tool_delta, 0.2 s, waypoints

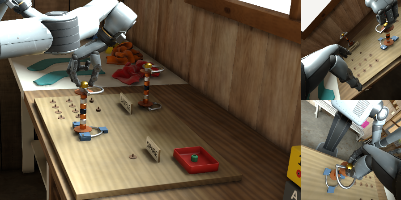R -169 438 1454, 0 100 0, -100 0 -7, 22, tips 17 29 123, 25 66 124, 6 68 124, -13 41 67. L -341 389 1656, -1 100 0, -97 -1 -23, 96, tips 17 13 122, 29 -106 123, 6 -107 125, -18 -107 121. Base. Camera 630, 2 32 95, 100 -7 0

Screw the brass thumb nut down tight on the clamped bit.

R501500500500500537497t500504500i500500500m500500500r500500499 L500499500
